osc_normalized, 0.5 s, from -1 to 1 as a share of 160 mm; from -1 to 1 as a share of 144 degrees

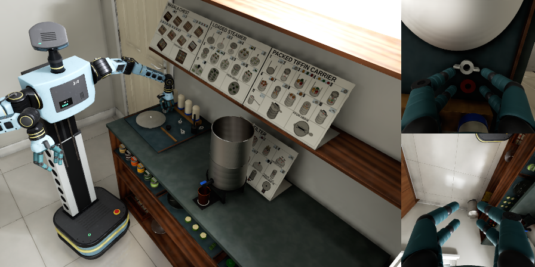R 383 -308 358, 29 0 -96, 0 100 0, 30, tips 18 -23 131, 19 23 131, -19 23 131, -19 -24 131. L 146 681 32, -1 -10 -99, -99 16 -1, 43, tips 18 30 131, 19 -30 131, -19 -29 131, -19 30 131. Base. Camera 1423 -740 1317, -44 65 -62, 80 59 5

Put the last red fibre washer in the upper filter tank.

[0.000, 0.000, 0.000, 0.000, 0.000, 0.000, 0.46, 0.000, 0.000, 0.000, 0.000, 0.000, 0.000, 0.000, 0.000, 0.000, 0.000, 0.000, 0.000, -0.002, 0.001, -0.008, 0.000, 0.000, 0.000, 0.23, 0.000, 0.000, 0.000, 0.000, 0.000, 0.000, 0.000, 0.000, 0.000, 0.000, 0.000, 0.000, 0.000, 0.000, 0.000]
